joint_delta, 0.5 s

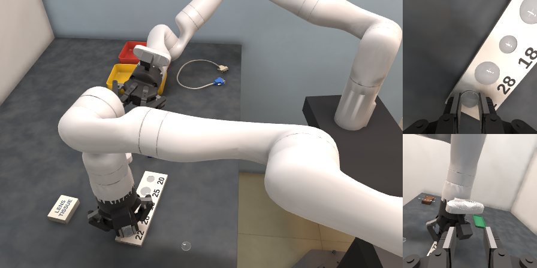R joints -34 74 -52 75 -53 54 -37, 710 -134 191, 26 97 0, 93 -25 26, 33. L joints 24 74 13 15 -12 91 54, 723 59 34, 0 2 -100, -97 -26 0, 21. Camera 580 444 687, -4 -71 -71, -100 6 -1

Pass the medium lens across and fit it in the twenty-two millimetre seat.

L500499500503500498501515
